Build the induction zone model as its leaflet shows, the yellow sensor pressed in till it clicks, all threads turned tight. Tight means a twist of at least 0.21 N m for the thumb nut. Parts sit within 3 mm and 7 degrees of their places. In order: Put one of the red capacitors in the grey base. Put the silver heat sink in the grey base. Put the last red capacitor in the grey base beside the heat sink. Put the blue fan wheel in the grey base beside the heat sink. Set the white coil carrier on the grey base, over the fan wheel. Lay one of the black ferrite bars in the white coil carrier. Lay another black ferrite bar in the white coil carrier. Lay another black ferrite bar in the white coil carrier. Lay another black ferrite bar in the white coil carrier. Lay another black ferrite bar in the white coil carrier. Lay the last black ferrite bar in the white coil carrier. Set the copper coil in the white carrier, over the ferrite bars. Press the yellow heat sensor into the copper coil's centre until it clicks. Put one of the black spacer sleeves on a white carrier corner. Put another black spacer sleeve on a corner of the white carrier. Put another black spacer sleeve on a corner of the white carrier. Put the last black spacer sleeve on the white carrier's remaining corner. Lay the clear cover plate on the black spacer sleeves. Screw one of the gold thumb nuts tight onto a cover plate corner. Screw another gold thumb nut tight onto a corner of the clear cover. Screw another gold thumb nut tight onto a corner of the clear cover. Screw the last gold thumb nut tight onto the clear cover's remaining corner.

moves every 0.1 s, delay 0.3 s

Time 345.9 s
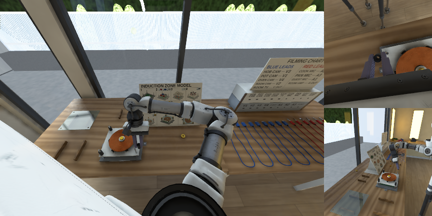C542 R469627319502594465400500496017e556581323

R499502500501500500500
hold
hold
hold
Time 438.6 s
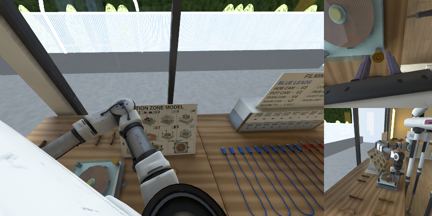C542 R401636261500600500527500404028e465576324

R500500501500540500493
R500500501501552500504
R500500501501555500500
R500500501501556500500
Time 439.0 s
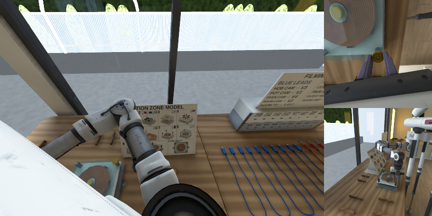C542 R401636261500600500511500401027e465575324

R500500501501555500500
R500500501501554500500
R500500501501555500500e500499500
R500500500501555499500
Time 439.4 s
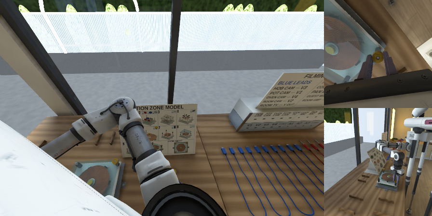C542 R401636261500600500435500424027e465573324

R500500500500555499500
R499500500501554500500
R499500500501554500500
R499500500501555500500
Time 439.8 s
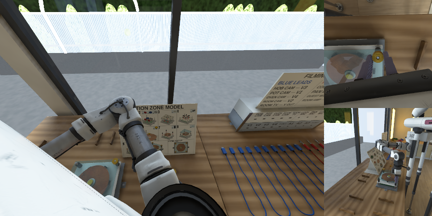C542 R401636261500600500400500494027e465572324

R499500500500555500500
R499500501500554501500e501498500
R499500501501553501500
R499500501501544500500
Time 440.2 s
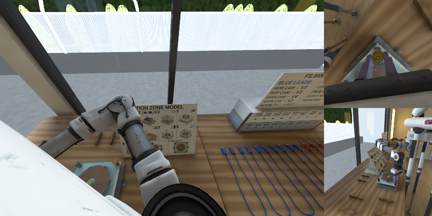C542 R401636261501600500427500568027e464570323

R499500501501532500500
R499500501501525500500
R499500501501523501500
R499500501501522501500
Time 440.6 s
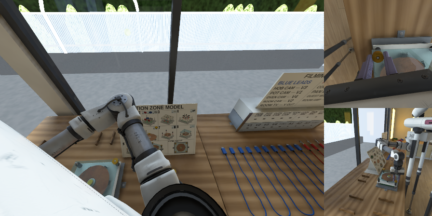C542 R401636261501600500487500599027e465569323

R499500501501522500500
R499500501501523500500
R499500501500523500500
R500500501500522500500
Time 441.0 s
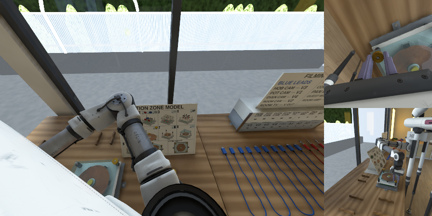C542 R401636261500600500521500598027e464567323

R500500501500522500500e500501500
R500500500501522500500
R500500500501522500500
R500500500500518500500
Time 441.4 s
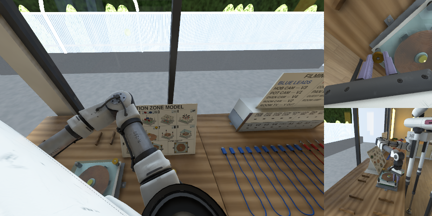C542 R401636261500600500552500585025e465567323

R500500500500512500500
R500500500500509500500
R500500500500500500500
hold
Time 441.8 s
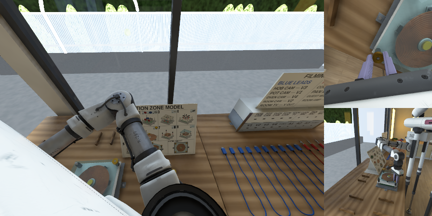C542 R401637261500600500573500568025e465566323

hold
hold
hold
R500500500500507500500
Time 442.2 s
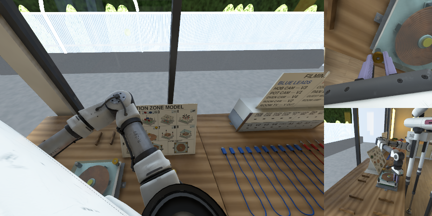C542 R401637261500600500575500566025e465566323

R500500500500514500500
R500500500500512500500
hold
hold
R500500500500502500512
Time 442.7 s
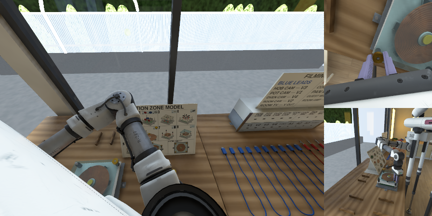C542 R401637261500600500582500557026e465565323

hold
R500500500500501500500
hold
hold
